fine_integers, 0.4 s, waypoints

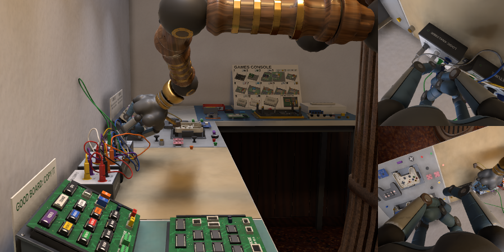R 519 -498 366, -6 14 -99, 90 43 0, 0, tips 0 20 149, 20 0 179, 0 -25 105, -20 0 179. L 708 -254 94, 70 -33 -63, -57 27 -78, 0, tips 0 -20 151, 12 -1 175, 0 24 107, -13 -1 175. Base. Camera 581 1174 383, -6 -98 -18, -100 6 0
51894,-49823,36644,-16050,-25502,-1233,0,0,2022,14865,1958,42,17890,0,-2494,10550,-1979,40,17871,70783,-25425,9416,-13300,20991,-10014,0,0,-2017,15062,1209,-125,17531,0,2359,10695,-1338,-125,17503,0,0,0

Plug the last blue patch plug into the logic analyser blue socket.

51889,-49839,36652,-16050,-25503,-1235,0,0,2591,14106,1932,58,17812,0,-2554,11266,-1963,-37,17807,70827,-25420,7854,-13312,21009,-9992,0,0,-2612,14426,-661,17,16281,0,2537,11245,517,14,16273,2,-3,-1
